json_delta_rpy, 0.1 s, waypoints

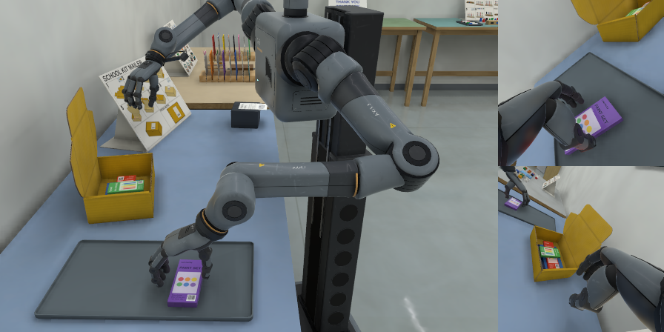R 466 -228 1055, 12 13 -98, 70 70 17, 40, tips 17 19 124, 26 75 125, 6 75 125, -15 75 121. L 394 409 888, 0 -4 -100, -97 25 -1, 69, tips 17 -6 124, 27 -90 125, 6 -94 125, -17 -92 121. Base. Camera 407 1108 1470, -19 -88 -44, -98 21 0

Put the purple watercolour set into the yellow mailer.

{"right": {"position": {"x": -0.5, "y": 0.5, "z": -0.6}, "rotation": {"roll": 0.0, "pitch": 0.1, "yaw": 0.2}, "thumb": {"thumb_x": -0.1, "thumb_y": -0.1, "thumb_z": 0.0}, "index": {"index_x": 0.1, "index_y": -0.1, "index_z": 0.1}, "middle": {"middle_x": 0.0, "middle_y": -1.4, "middle_z": -0.4}, "ring": {"ring_x": -0.3, "ring_y": -0.2, "ring_z": 0.0}}, "left": {"position": {"x": 0.0, "y": 0.0, "z": -8.0}, "rotation": {"roll": 0.0, "pitch": 0.0, "yaw": -0.5}, "grip": 0.77, "thumb": {"thumb_x": 0.0, "thumb_y": 4.1, "thumb_z": -0.1}, "index": {"index_x": 0.2, "index_y": -2.1, "index_z": -0.1}, "middle": {"middle_x": 0.0, "middle_y": 1.3, "middle_z": 0.0}, "ring": {"ring_x": -0.3, "ring_y": 0.3, "ring_z": 0.1}}, "base": {"forward": 0.3, "left": 0.0, "turn_left": 0.0}}
